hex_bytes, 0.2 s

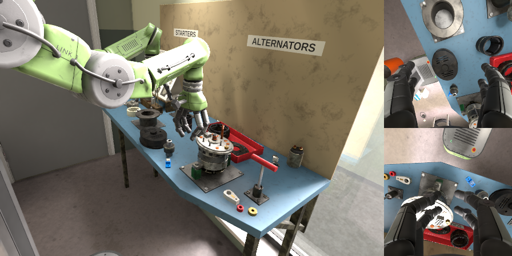R 9 334 654, 0 100 0, -81 0 58, 24, tips 18 -20 146, 18 20 147, -18 20 146, -18 -21 146. L -159 306 942, 0 100 -1, 96 0 26, 126, tips 18 73 147, 18 -74 147, -18 -74 147, -18 74 147. Base. Camera 500, 2 43 90, 100 -4 0

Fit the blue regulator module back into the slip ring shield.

8319C797881480547CCED8008008008008008008008008008008008008057FF802800800800000800800800800800800800800800800800800800800800
